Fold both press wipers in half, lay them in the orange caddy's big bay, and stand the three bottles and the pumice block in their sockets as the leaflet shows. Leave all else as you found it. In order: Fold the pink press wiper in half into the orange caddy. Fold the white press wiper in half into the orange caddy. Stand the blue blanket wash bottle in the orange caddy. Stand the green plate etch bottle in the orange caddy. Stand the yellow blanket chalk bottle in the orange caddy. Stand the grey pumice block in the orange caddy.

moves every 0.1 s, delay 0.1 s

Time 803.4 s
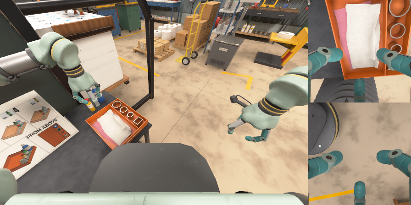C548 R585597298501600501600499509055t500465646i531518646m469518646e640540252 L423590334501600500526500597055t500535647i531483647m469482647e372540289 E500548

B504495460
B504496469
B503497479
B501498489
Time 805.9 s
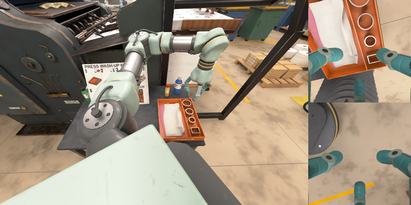C548 R602597188501600499559499419055t500465646i531518646m469518646e593540119 L550590346501600500596499527055t500535647i531483647m469482647e483540367 E559548

hold
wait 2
L499499502
L498501513
L497503528
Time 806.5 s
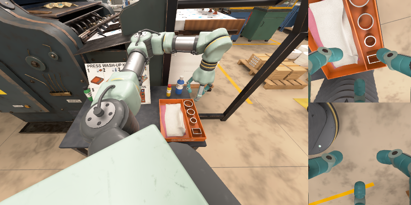C548 R602597187501600499558499419055t500465646i531518646m469518646e592540118 L551591347501600500596500527055t500535647i531483647m469482647e483540367 E560548

L496505547
L496506563
L495506573
L494507577
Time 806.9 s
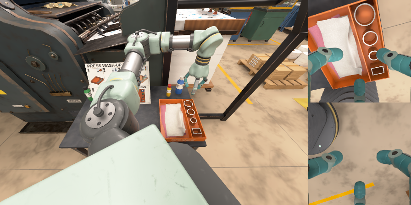C548 R602597187501600499558499419055t500465646i531518646m469518646e592540118 L550593366500600499596500527055t500535647i531483647m469482647e479540367 E560548

L495507577501500500500
L495509576
L496511575
L496513571
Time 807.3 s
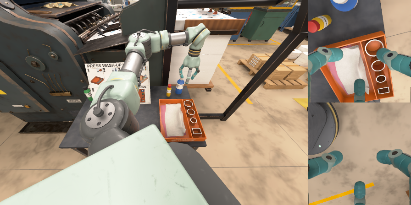C548 R602597187501600499558499419055t500465646i531518646m469518646e592540118 L548596393500600499596500527055t500535647i531483647m469482647e483541367 E560548

L496513559
L497512544
L498507525
hold
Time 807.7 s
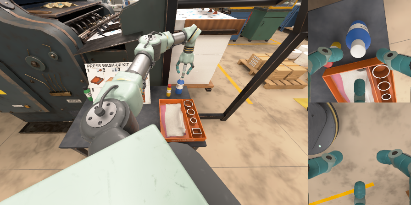C548 R602597187501600499558499419055t500465646i531518646m469518646e592540118 L547601411500600499596500527055t500535647i531483647m469482647e493543365 E560548

hold
hold
hold
L500499499
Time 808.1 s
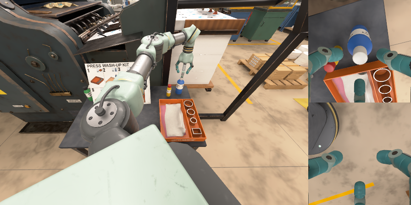C548 R602597187501600499558499419055t500465646i531518646m469518646e592540118 L547601412500600500596500527055t500535647i531483647m469482647e493543365 E560548

L500500499t500496500i496502500m504502500
L499505498t500495500i495502500
L499510497t500495500i495502500m504503500
L498515497t500495500i495503500m504503500
L499517498t500495500i496503500m504503500
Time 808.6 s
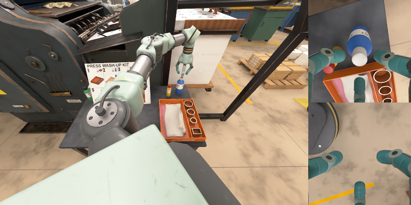C548 R602597187501600499558499419055t500465646i531518646m469518646e592540118 L547603411500600500596500527045t500530647i526485647m473485647e493544366 E560548

L498517498t500495500i496503500m504502500
L499515498t500495500i495503500m505502500
L499510498t500495500i495503500m505502500
L499504499t500495500i495503500m504502500
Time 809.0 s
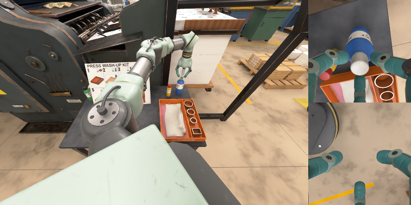C548 R602597187501600499558499419055t500465646i531518646m469518646e592540118 L547610411500600500596500527033t500524647i521488647m478487647e492548366 E560548

Lt500495500i495503500m504503500
Lt500495500i495503500m504503500
Lt500500499i495503500m504503500
Lt500501500i500500499m505502500
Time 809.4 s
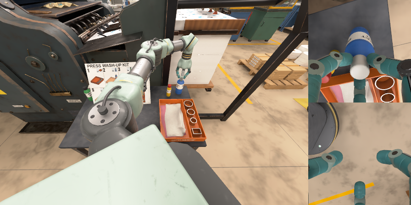C548 R602597187501600499558499419055t500465646i531518646m469518646e592540118 L547610411500600500596500527023t500519647i517490647m482490647e492548366 E560548

Lt500493498i491505496m507504497
Lt500480491i477513485m521512486
Lt500475487i470517479m527516480
hold
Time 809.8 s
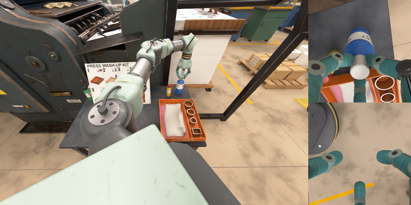C548 R602597187501600499558499419055t500465646i531518646m469518646e592540118 L547610411500600500596500527019t500518646i515491647m485492646e492548366 E560548

Lm526515481
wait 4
L499497498
hold
hold
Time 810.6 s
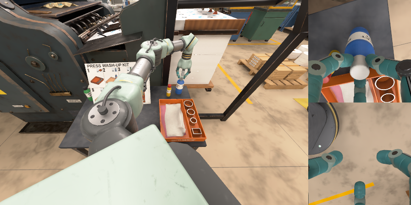C548 R602597187501600499558499419055t500465646i531518646m469518646e592540118 L547610411500600500596500527019t500518646i515491647m485492646e492548366 E560548

hold
L500485497
L501472493i472518480
L505461480
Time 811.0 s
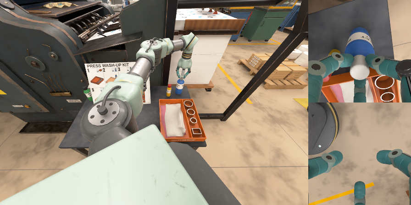C548 R602597187501600499558499419055t500465646i531518646m469518646e592540118 L547607410500600500596500527019t500518646i515491647m485492646e491546366 E560548

L508458464t500476487i471519478m528515480
L513463446t500473484i467520474m531517476
L516471435t500470481i465522470m534519472
L517486429t500469480i463523468m535520470
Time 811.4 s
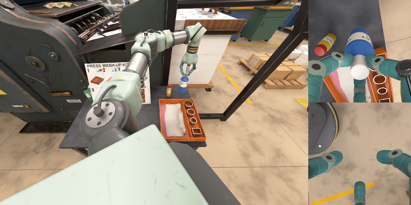C548 R602597187501600499558499419055t500465646i531518646m469518646e592540118 L551595395501600500596499527019t500517646i515491646m485492646e486539366 E560548

L516497430i463523467
L513506440
L510508454
L505505473
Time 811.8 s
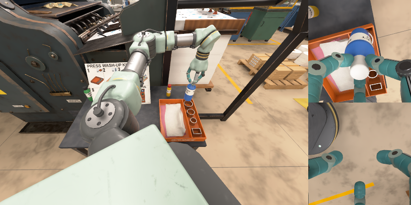C548 R602597187501600499558499419055t500465646i531518646m469518646e592540118 L557595374500600501596500527018t500517646i515491646m485492646e486540367 E560548

hold
hold
hold
hold
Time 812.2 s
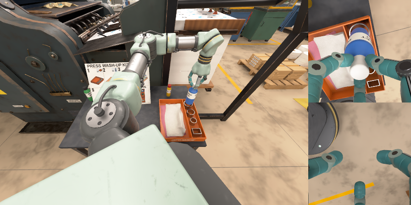C548 R602597187501600499558499419055t500465646i531518646m469518646e592540118 L557596371500600500596500527018t500517646i515491646m485492646e486541366 E560548

hold
hold
L499499500
hold
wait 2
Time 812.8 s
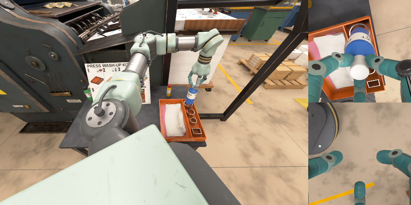C548 R602597187501600499558499419055t500465646i531518646m469518646e592540118 L557597371500600500596500527018t500517646i515491646m485492646e486541366 E560548

hold
L500500500
L500502500
L500504500501500500500
L500505500
L500505500
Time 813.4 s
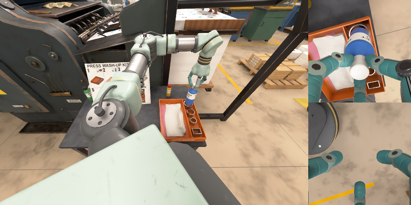C548 R602597187501600499558499419055t500465646i531518646m469518646e592540118 L557598371500600500596500527018t500517646i515491646m485492646e487542367 E560548

L499505500
L499505500
L499505500
L499505500
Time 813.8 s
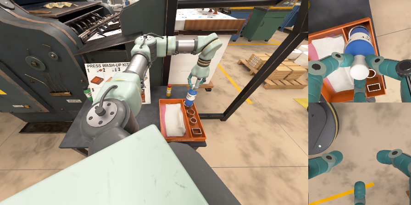C548 R602597187501600499558499419055t500465646i531518646m469518646e592540118 L558601371500600501596500527018t500517646i515491646m485492646e487543367 E560548

L499505499
L499505499
L499505499
L499505500
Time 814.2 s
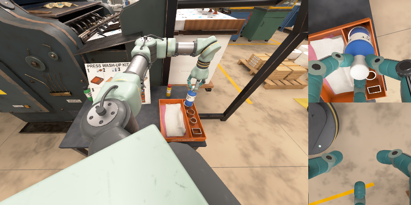C548 R602597187501600499558499419055t500465646i531518646m469518646e592540118 L558603371500600501596500527018t500517646i515491646m485492646e487545367 E560548

L499505500
L499505500
L499504499
L499505499
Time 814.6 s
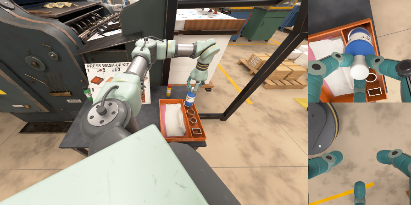C548 R602597187501600499558499419055t500465646i531518646m469518646e592540118 L558606371500600501596500527018t500517646i515491646m485492646e487546367 E560548

L499505499
L499505499
L499504499
L499504499
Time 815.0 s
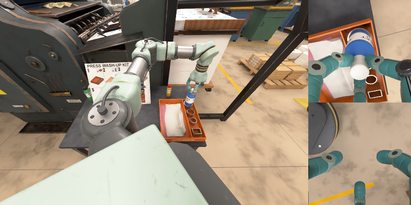C548 R602597187501600499558499419055t500465646i531518646m469518646e592540118 L558608371500600501596500527018t500517646i515491646m485492646e487547367 E560548

L499504500
L499503500
hold
hold
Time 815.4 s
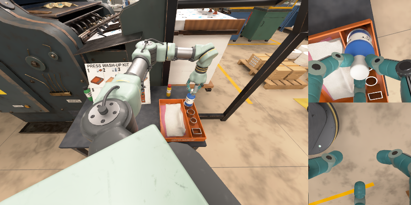C548 R602597187501600499558499419055t500465646i531518646m469518646e592540118 L558609371500600501596499527018t500517646i515491646m485492646e487548367 E560548

Lt501470480i464524467m535519470
hold
L499498500
hold
hold
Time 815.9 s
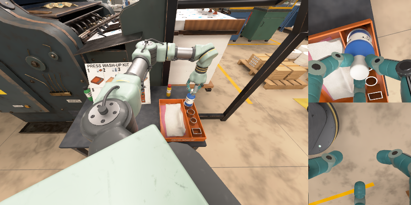C548 R602597187501600499558499419055t500465646i531518646m469518646e592540118 L558609371500600501596500527018t500517646i515491646m485491646e487548367 E560548

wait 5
Lt501471482i465523469m533519472
Lt500485493i481513489m518510490
Lt500501500i499500500m501500500
Lt500502500i501499500m499499500
Lt500502500i502499500m498499500
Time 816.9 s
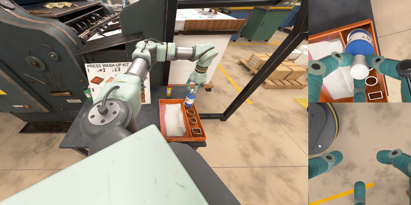C548 R602597187501600499558499419055t500465646i531518646m469518646e592540118 L558609371500600501596500527022t500520646i517490647m484490646e487548367 E560548

Lt500503499i503499499m498498499
Lt500508500i508495500m493496500
Lt500515500i514492499m485491499
Li511493500m486492500
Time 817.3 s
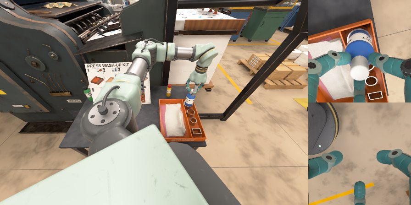C548 R602597187501600499558499419055t500465646i531518646m469518646e592540118 L558609371500600501596500527039t500528646i524486647m477486646e487548367 E560548

Lm492496500
hold
Lm500500501
hold
L499494499
L499486499
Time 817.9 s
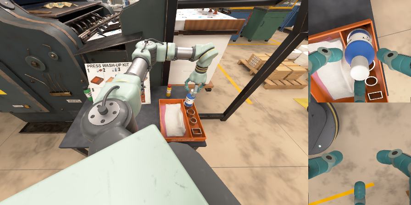C548 R602597187501600499558499419055t500465646i531518646m469518646e592540118 L558609371500600501596500527055t500536646i530482647m469482647e487548367 E560548

L497477500
L492472502
L480475505
L466481509
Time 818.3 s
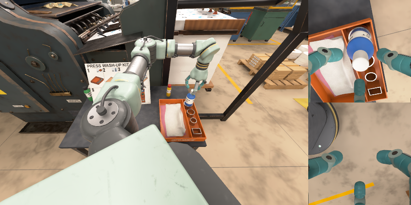C548 R602597187501600499558499419055t500465646i531518646m469518646e592540118 L556602372500600501596499527055t500536646i531482647m469482647e484544367 E560548

L454492512
L448503514
L451510512
L461511510
